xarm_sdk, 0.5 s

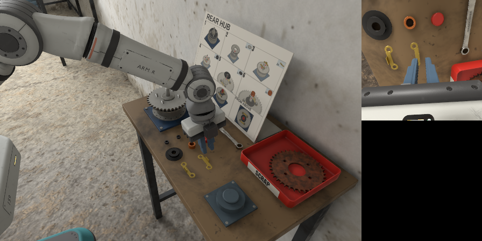R 734 -130 58, 12 -2 -99, 99 11 12, 14. Base. Camera 498 -594 605, 25 72 -65, 93 -36 -4
arm.set_servo_cartesian([734.5, -130.1, 57.7, 173.2, 1.8, 96.2])
arm.set_gripper_position(107)
base.move(0.0, 0.0, 0.0)

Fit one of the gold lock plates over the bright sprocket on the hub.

arm.set_servo_cartesian([734.7, -134.2, 49.8, 180.1, -0.3, 97.8])
base.move(-0.1, 0.0, 0.0)
